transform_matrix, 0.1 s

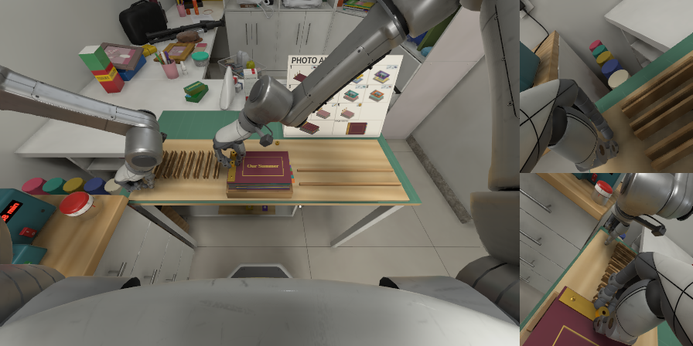R 465 85 112, -1 -1 -100, 2 100 -1, 7, tips 16 37 134, 26 61 135, 6 61 135, -11 44 65. L 431 385 24, 0 0 -100, 0 -100 0, 0, tips 17 -41 133, 18 -62 134, 7 -47 79, -11 -44 69. Base. Head 0 55. Camera 127 -1 538, 57 0 -82, 0 -100 0
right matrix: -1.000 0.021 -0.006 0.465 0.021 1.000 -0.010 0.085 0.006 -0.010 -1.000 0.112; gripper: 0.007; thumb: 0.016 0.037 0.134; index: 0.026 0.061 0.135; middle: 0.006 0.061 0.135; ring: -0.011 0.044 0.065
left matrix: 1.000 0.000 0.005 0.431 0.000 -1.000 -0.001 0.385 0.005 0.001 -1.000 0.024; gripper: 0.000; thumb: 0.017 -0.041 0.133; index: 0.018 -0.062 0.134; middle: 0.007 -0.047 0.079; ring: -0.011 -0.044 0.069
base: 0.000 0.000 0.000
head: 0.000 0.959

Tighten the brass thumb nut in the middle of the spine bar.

right matrix: -0.842 0.540 -0.001 0.464 0.540 0.842 0.001 0.086 0.001 0.000 -1.000 0.113; gripper: 0.000; thumb: 0.018 0.056 0.128; index: 0.024 0.052 0.132; middle: 0.006 0.055 0.132; ring: -0.011 0.045 0.063
left matrix: 1.000 -0.001 -0.001 0.430 -0.001 -1.000 -0.001 0.386 -0.001 0.001 -1.000 0.018; gripper: 0.003; thumb: 0.017 -0.037 0.134; index: 0.017 -0.066 0.135
head: -0.001 0.958
